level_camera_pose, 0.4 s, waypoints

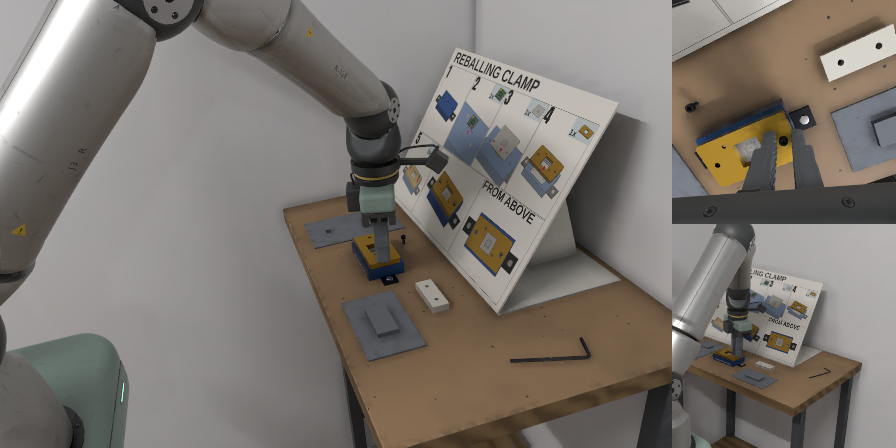R 22 440 722, 0 100 0, -7 0 -100, 13. Camera 482, -5 47 88, 99 11 0
R505610430500600500493500400013

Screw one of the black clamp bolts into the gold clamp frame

R505610431500600500573500432000
